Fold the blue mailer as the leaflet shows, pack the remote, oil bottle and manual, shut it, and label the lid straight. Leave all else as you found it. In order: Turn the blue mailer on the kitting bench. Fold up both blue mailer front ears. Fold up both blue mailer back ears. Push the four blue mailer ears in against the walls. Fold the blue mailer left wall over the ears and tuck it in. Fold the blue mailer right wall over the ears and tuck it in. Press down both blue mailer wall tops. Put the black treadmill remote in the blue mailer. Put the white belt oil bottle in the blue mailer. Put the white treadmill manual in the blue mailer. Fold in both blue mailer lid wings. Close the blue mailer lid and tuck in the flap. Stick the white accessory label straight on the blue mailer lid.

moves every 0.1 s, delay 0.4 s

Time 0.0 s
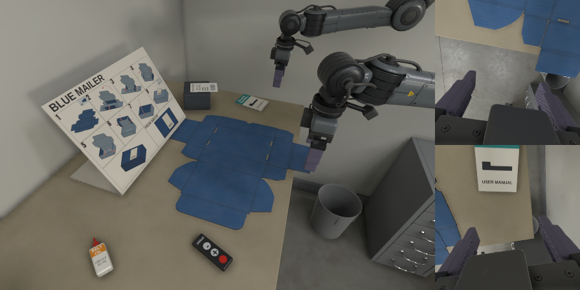C541 R562615484500600500532500595094e651549479 L560608367500600500532500595094e649562358

hold
B500504500
B500513500
B500525500
B500538500
B500548500
B499555500
B499560500
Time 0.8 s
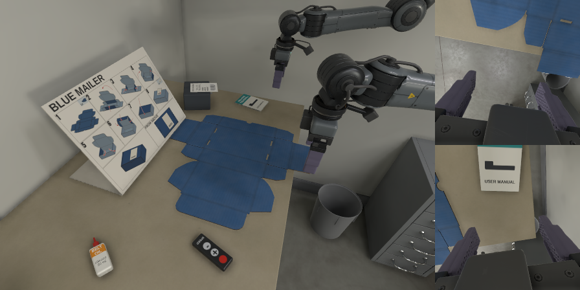C541 R560615479500600500532500595094e650549473 L558608363500600500532500595094e648562353

B500562499
B500561499
B500557500
B500551500
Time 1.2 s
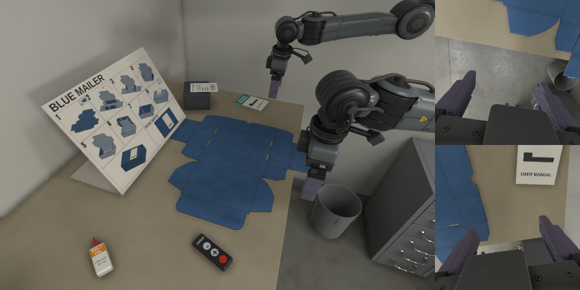C541 R552615456500600500532500595094e642549451 L551608340500600500532500595094e640562330

B500542500
B499532500
B499520500
hold
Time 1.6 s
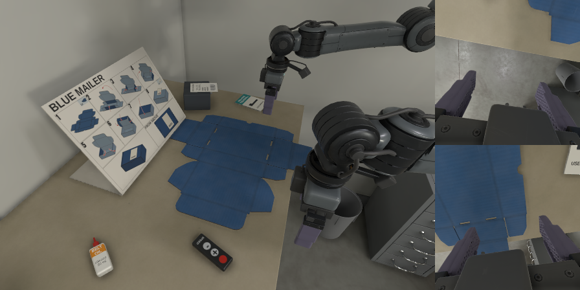C541 R544615431500600500532500595094e634549426 L542607315500600500532500595094e632562306

hold
hold
hold
hold
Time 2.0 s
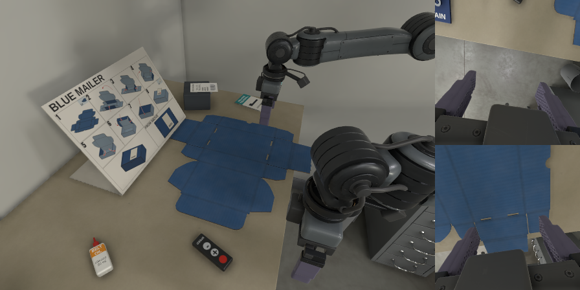C541 R541615422500600500532500595094e631549417 L539607305500600500532500595094e629562297

hold
hold
R484492506501500505460 L498497521501500501460
R467484511501500511460 L496495543501500501460
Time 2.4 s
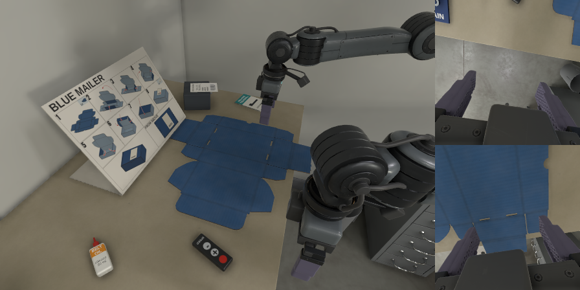C541 R541615423500600500532500595094e631549417 L540608306500600500532500595094e629562297

R460480515501500513460 L494494552501500501460
R461481513502500512500 L495494549501500501500
R463482512502500512460 L496494548502500502500
R462481513501500513460 L495494550502500502460
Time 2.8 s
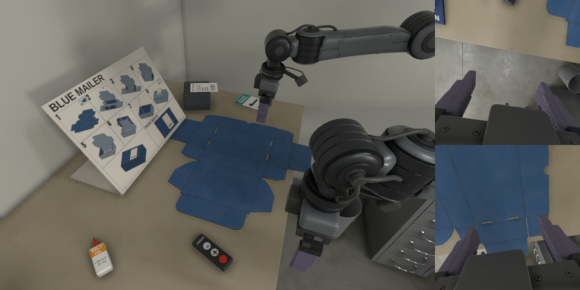C541 R534611425492600501532502595094e628547418 L539606316499600501532499595094e627561298

R462481514501500513460 L496494551502500501460
R465482512502500512460 L495493549502500501460
R479489507501500507467 L495493549501500502460
R494497502 L496494549501500502472
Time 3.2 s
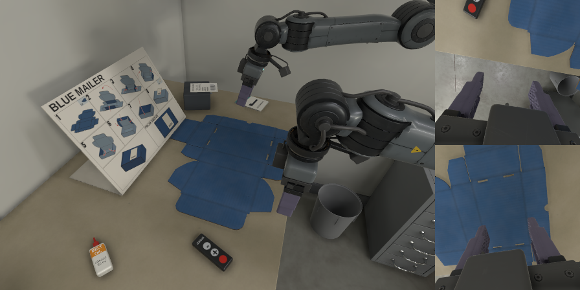C541 R517603431474596503532506595047e621541420 L537604338497600502532499595057e621560303

L496494549502500501500
L496494549502501501500
L495494549502501502500
L496494546
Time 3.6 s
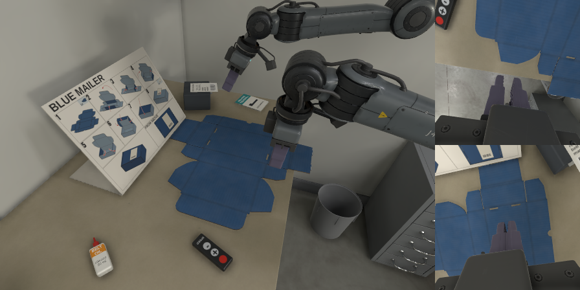C541 R507598434463593504531508595000e617537422 L534601363494600504532498595000e614558311

L498496528501500501500
L499498509
hold
hold
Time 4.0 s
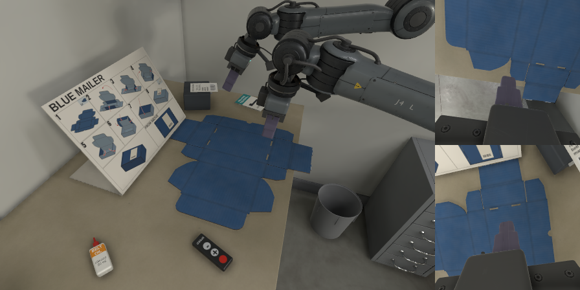C541 R507598434463593504531508595000e617537422 L532599381493600506533497594000e607553322

hold
hold
R500502500 L500502499
R500506500e500507500 L500507500e499506500
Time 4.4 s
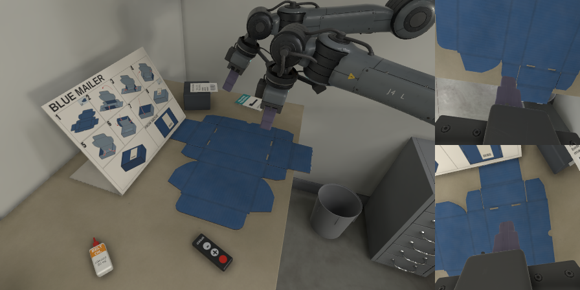C541 R507598434463593504531508595000e617537422 L532598384492599507533496594000e606552323

R500512500e501515500 L500513500e499513500
R500519500e501520500 L500518500e500519500
R500524500e500521500 L500523499e500521500
R500526500e500521500 L500526500e501521500
R500523500e500520500 L500524501e501521500
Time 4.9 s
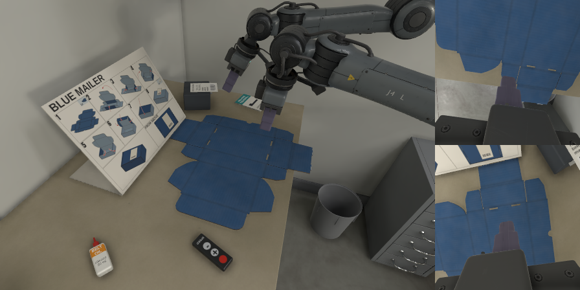C541 R507601434463593504531508595000e617540422 L532601384492599507533496594000e606555324

R499521500e500520500 L500522500e500520500
R499521500e500521500 L500521500e500521500
R500522500e501522500 L500521500e500521499
R501520500e501522500 L500520499e500521499
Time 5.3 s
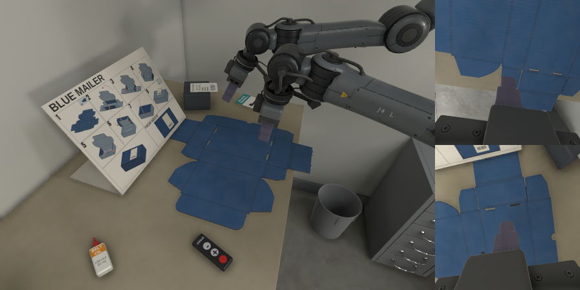C541 R507611434463593504531508595000e617549422 L532611384492599507533496594000e606564324

R500520500e501521500 L500520499e500520500
R500520500e501521500 L500520500e500520500
R500521500e501521500 L500520501e500520500
R500520500e501521500 L500520500e500520500
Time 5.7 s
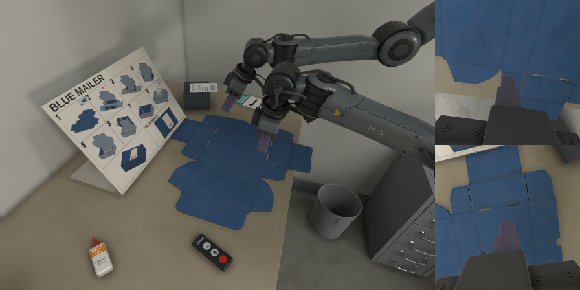C541 R507622434463593504531508595000e617559422 L532622384492599507533496594000e606574324

R500516500e501521500 L500517500e499520499
R500510500e501518500 L499510500e499517499
R500504500 L499504500
hold
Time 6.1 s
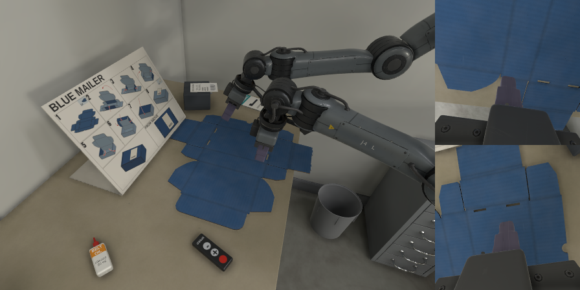C541 R507630434463593504531508595000e617568422 L532630384492599507533496594000e606583324

hold
hold
R500501500
R500503500 L500503500
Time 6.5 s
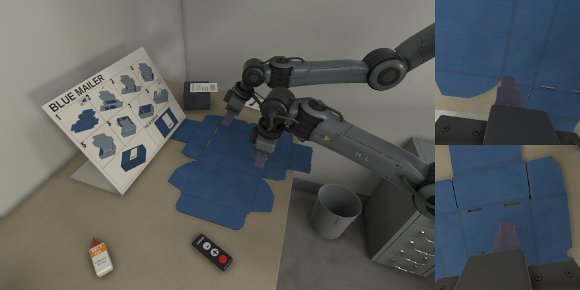C541 R507633434463593504531508595000e617573422 L532633384492599507533496594000e606587324

R500513500500500501500 L500513500
R500522500 L501523500500499500500
R501520500 L502522499
R500513500 L500516500
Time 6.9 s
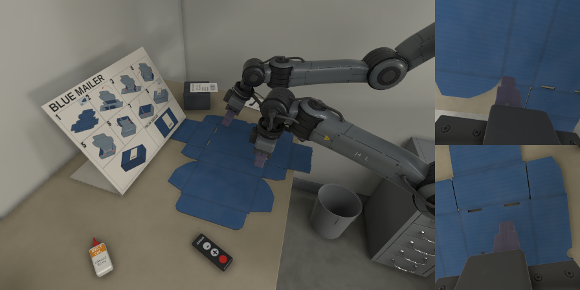C541 R507634434463593504531508595000e617573422 L532634384492599507533496594000e606587324

R499511500 L499512500
R501509500 L501509499
R506505498 L506505498
R511505497 L511504496
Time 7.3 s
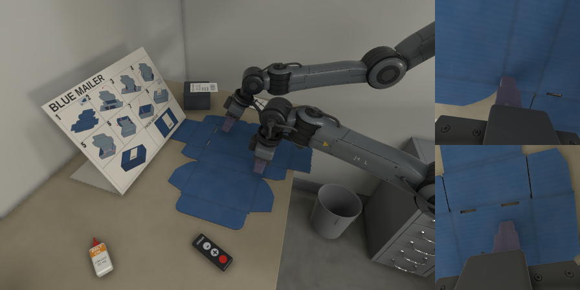C541 R507641435462593504531508595000e616571422 L532642384492599507532496595000e607588324

R516505495 L516505495
R518506494 L518505494
R517506494 L518505494
R517506494 L517505494
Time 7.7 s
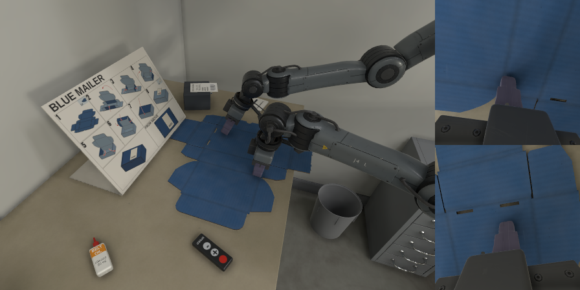C541 R508643434462592504531508595000e618574422 L533644383491599507532496595000e609589323

hold
R508506497
hold
hold
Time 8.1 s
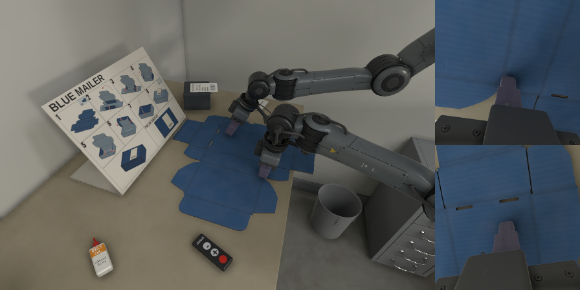C541 R512643433461592505530508595000e624579420 L538644382491599507532496595000e613591320

R513506498499500496500 L501505493
R520506499499500493500 L497505487
R523507498499500492500 L493505483
R522507497499500492500 L490505482
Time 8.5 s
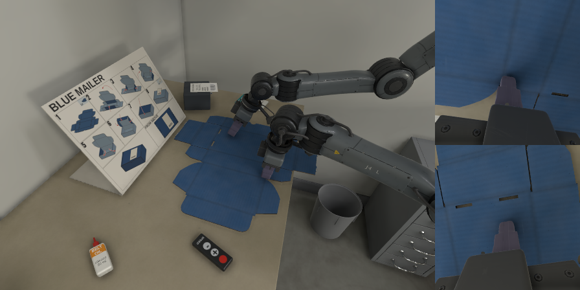C541 R514643432461592504531508595000e625579420 L539644382491599507532496595000e613591320

R522507496499500492500 L488505484
R522507495499501491500 L486505485498500501500
R520507494499501490500 L485505486
R519507491498500490500 L483505486
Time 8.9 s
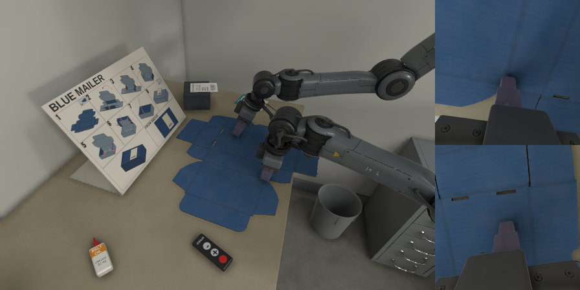C541 R519643432468595504531507595000e627581420 L537644378492599508532495595000e613591319

R519507489498500490500 L484505487
R518507488499500490500 L485505488
R513507491 L490505491
R508506494499500497500 L495505493
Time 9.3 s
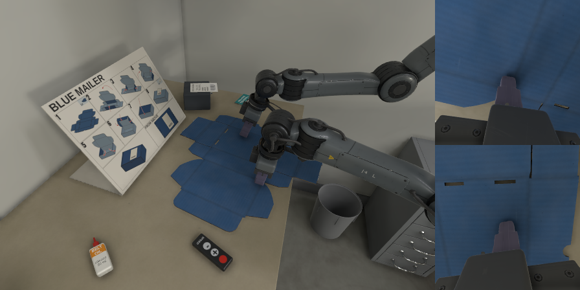C541 R527643430480598502532504595000e628582420 L530644374492600506532496595000e610590319

hold
hold
R501497494 L501496493499497501500
R496489489499500499500 L504488490499493500500
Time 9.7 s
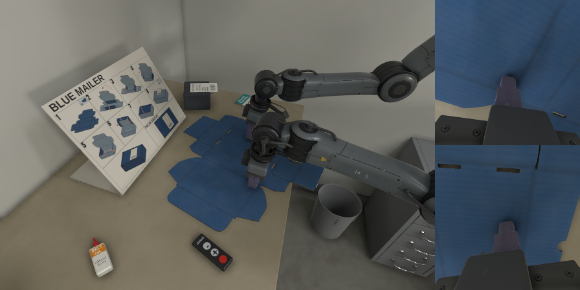C541 R531644428488599502532502595000e628582419 L527644372493600506532496595000e607589320

R487488476499500501500 L508489484499489499500
R481494464499500503500 L510496478499484498500
R481499457499500503500 L511501472499482497500
R483500456499500503500 L512501472499482497500
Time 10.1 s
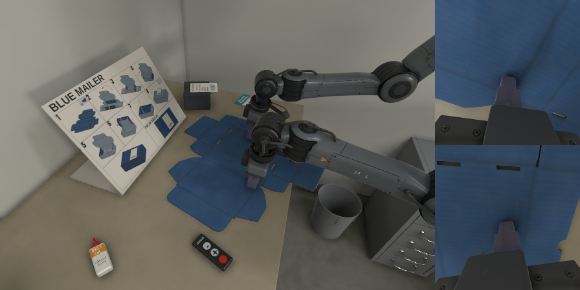C541 R531643426489599501532502595000e626581418 L527643370492600505529497596000e608590318

R483501460499500503500 L511501473499481497500
R484504465499500502500 L511501474499481497500
R491509478499500501500 L510502473499482497500
R497511492499500501500 L509504476499484497500
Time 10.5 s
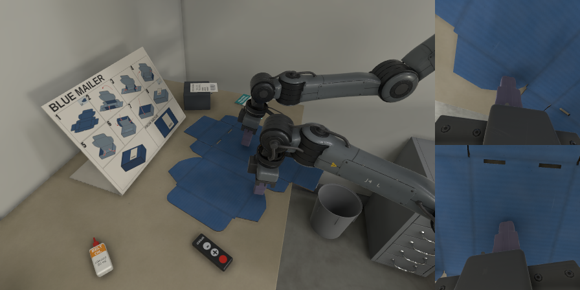C541 R523640410485599500532505595000e621576411 L532641360495600503505498600000e612592311

R500508500 L506510486499490498500
L500513496500496499500
L491508501
L484502502
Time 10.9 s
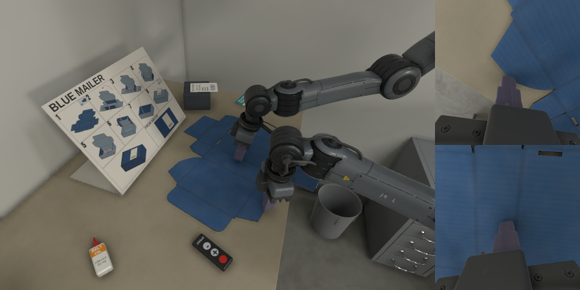C541 R518643398483599499532507595000e616571407 L536641348498600500476499597000e615594305

L478501500
L473501498
R501504501 L471500498
L471500500
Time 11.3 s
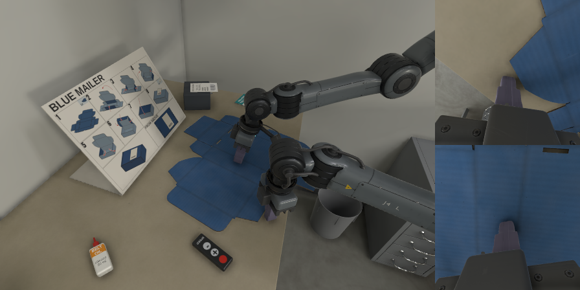C541 R518644398482598498532507595000e616571407 L535645346500600500470500595000e614594307

L471500501
L471500502
L471501504
L473501506
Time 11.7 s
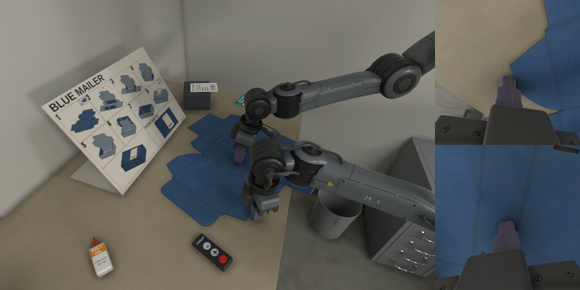C541 R518644398482598498532507595000e616571407 L523645345501600500470500595000e605590312

L473501508
L473501509
L473501511
L473501513500501501500
